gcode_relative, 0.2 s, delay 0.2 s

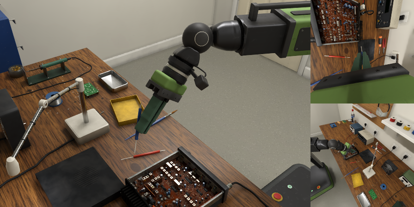R 321 700 157, -1 66 -75, -23 73 64, 6. Camera -164 1019 669, 64 -47 -60, -59 -80 0

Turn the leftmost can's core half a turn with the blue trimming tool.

G91 G1 X-19.7 Y5.1 Z-8.6 A-3.7 B-8.2 C14.4 S0.0
